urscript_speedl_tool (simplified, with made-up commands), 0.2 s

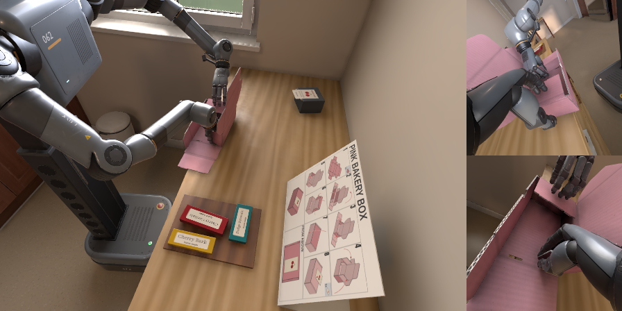R -66 737 762, -9 99 -6, 46 10 88, 0, tips 15 37 123, 24 51 123, 6 50 123, -13 50 121. L -49 669 962, 0 99 -15, 3 15 99, 62, tips 17 -10 123, 27 -85 124, 6 -91 124, -16 -89 121. Base. Camera 1605, 3 74 67, 100 -3 0

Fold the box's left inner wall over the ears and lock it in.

right: speedl(in_tool([0.000, 0.000, 0.000, 0.00, 0.00, 0.00]), a=5)
right: rq_move(255)
right: set_thumb([0.000, 0.000, 0.000])
right: set_index([0.000, 0.000, 0.000])
right: set_middle([0.000, 0.000, 0.000])
right: set_ring([0.000, 0.000, 0.000])
left: speedl(in_tool([-0.029, -0.016, 0.006, 0.01, 0.07, 0.62]), a=5)
left: rq_move(115)
left: set_thumb([0.000, -0.010, 0.000])
left: set_index([-0.001, 0.014, 0.000])
left: set_middle([0.000, 0.017, -0.001])
left: set_ring([-0.003, 0.015, 0.000])
set_base([0.000, 0.000, 0.00])
